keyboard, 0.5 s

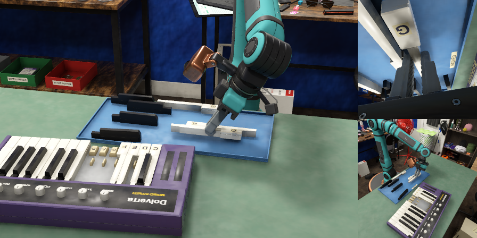R 73 619 1091, -51 85 12, -22 0 -97, 11. Camera 660, 0 48 88, 100 1 0

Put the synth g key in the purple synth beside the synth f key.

> a68 r31 s40 q29 x11
